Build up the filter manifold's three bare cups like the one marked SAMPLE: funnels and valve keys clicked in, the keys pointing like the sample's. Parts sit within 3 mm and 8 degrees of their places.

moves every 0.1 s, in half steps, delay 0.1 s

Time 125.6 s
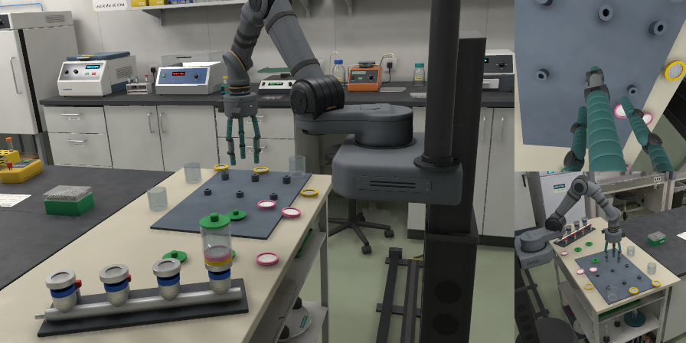C518 R484608624500600499580500560066e507494586

R523530608
R523530605
R521530603
R520530605
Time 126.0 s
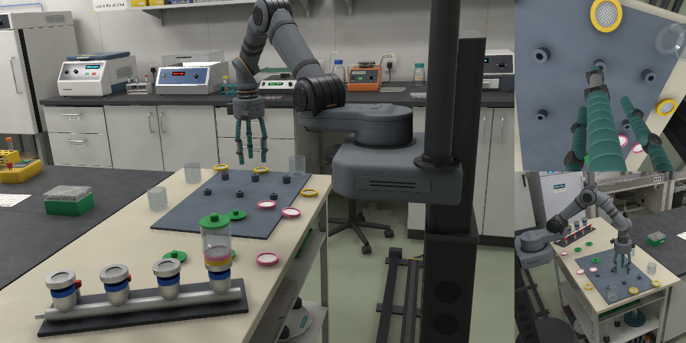C518 R489615647501600499580500560066e509503604

R520532602
R519532594
R514532576
R509530556
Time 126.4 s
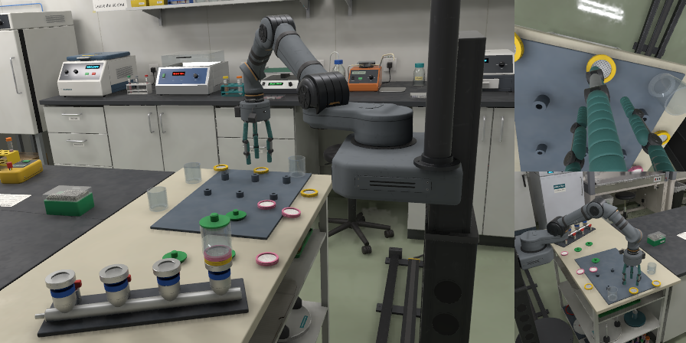C518 R494623670501600499580500560066e513518624

R505526531
R501520511
R496510502
hold
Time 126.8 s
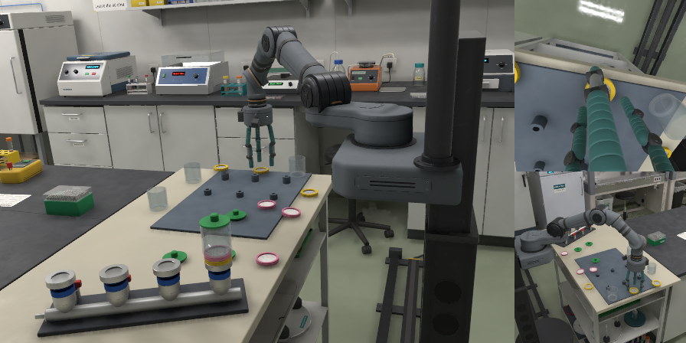C518 R495627674500600499580500560066e513522627

R500500500
hold
R500500500
R500506497
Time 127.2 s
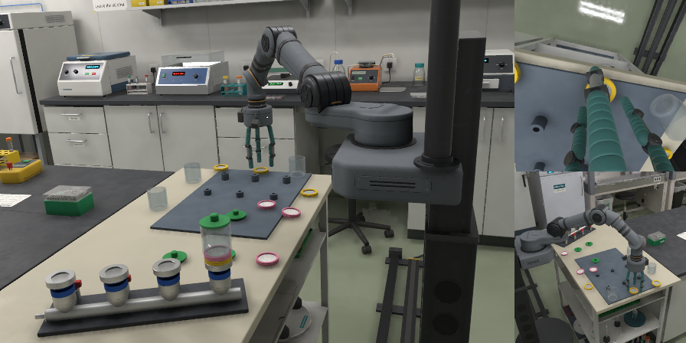C518 R495628674500600500580500560066e513522627

R501512493
R502520494
R501522496
R500520497
